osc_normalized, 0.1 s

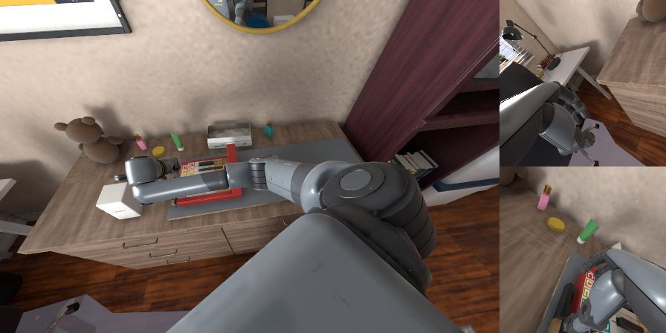R 617 -51 84, 2 0 -100, 81 -59 1, 52, tips 17 0 123, 28 92 125, 6 44 75, -13 40 67. L 436 457 178, 2 -1 -100, -90 -43 -2, 23, tips 17 -27 124, 25 -67 125, 6 -67 125, -14 -68 121. Base. Head -38 52. Camera 110 -81 649, 49 -36 -79, -61 -79 -2

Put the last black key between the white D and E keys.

[-0.003, -0.002, -0.023, -0.004, -0.007, 0.000, -0.08, 0.000, 0.000, 0.000, 0.000, 0.000, 0.000, 0.000, 0.000, 0.000, 0.000, 0.000, 0.000, 0.000, 0.000, 0.000, 0.000, 0.000, 0.000, 0.51, 0.000, 0.000, 0.000, 0.000, 0.000, 0.000, 0.000, 0.000, 0.000, 0.000, 0.000, 0.000, 0.000, 0.000, 0.000, 0.000, 0.000]
